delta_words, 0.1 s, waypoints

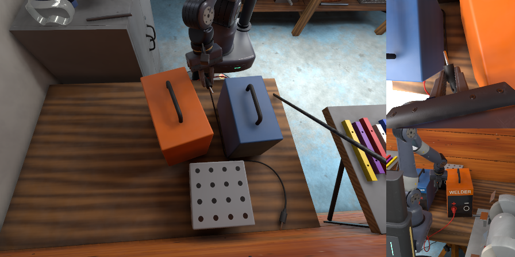R 68 519 419, 20 94 -26, -92 10 -37, 20. Base. Camera 732, 3 91 40, 100 -3 0

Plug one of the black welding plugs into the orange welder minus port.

R left 11 down 7 away 27 tipaway 2 ccw 6 tipright 2 close 20 B500500500
